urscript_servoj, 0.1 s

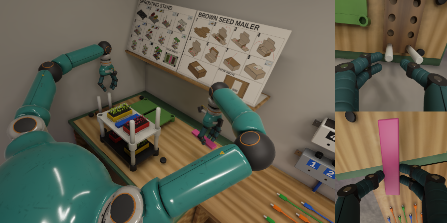R joints 146 72 -109 90 118 -86 61, 544 -240 193, -1 0 -100, 94 -33 0, 23, tips 0 -20 145, 12 20 146, -12 21 147. L joints 124 75 -86 57 104 -98 1, 610 424 178, -1 -1 -100, -99 15 1, 31, tips 0 24 145, 12 -23 146, -12 -24 146. Torso joints 374. Base. Camera -109 -415 768, 71 42 -57, 55 -83 8
servoj([2.5507, 1.2556, -1.8966, 1.5751, 2.0666, -1.5035, 1.0665]) # right
rq_move(208) # right
set_thumb([0.000, -0.020, 0.145]) # right
set_index([0.012, 0.020, 0.146]) # right
set_middle([-0.012, 0.021, 0.147]) # right
servoj([2.1579, 1.3099, -1.5065, 0.9978, 1.8164, -1.7190, 0.0223]) # left
rq_move(193) # left
set_thumb([0.000, 0.024, 0.145]) # left
set_index([0.012, -0.023, 0.146]) # left
set_middle([-0.012, -0.024, 0.146]) # left
set_torso([0.374])
set_base([0.000, 0.000, 0.0000])

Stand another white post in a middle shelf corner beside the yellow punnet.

rq_move(238) # right
set_thumb([0.000, -0.005, 0.139]) # right
set_index([0.012, 0.008, 0.142]) # right
set_middle([-0.012, 0.009, 0.143]) # right
servoj([2.1500, 1.2992, -1.5065, 0.9685, 1.8067, -1.7109, 0.0001]) # left
rq_move(192) # left
set_thumb([0.000, 0.025, 0.145]) # left
set_middle([-0.012, -0.025, 0.146]) # left
set_base([0.000, 0.000, 0.0001])
